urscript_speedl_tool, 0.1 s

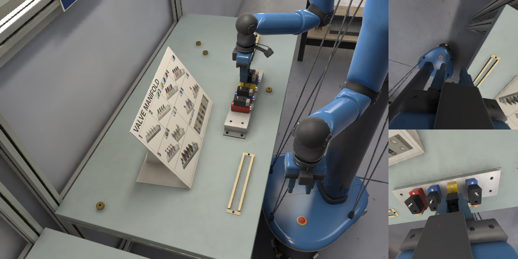R 123 842 1045, -1 100 0, 31 0 95, 26. L 217 812 513, 0 100 0, -99 0 13, 36. Base. Camera 953, -6 73 68, 100 9 0

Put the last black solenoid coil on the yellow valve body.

speedl(in_tool([-0.001, 0.001, 0.057, 0.00, 0.00, 0.00]), a=5) # right
rq_move(255) # right
speedl(in_tool([0.000, 0.000, 0.000, 0.00, 0.00, 0.00]), a=5) # left
rq_move(158) # left
set_base([0.000, 0.000, 0.00])
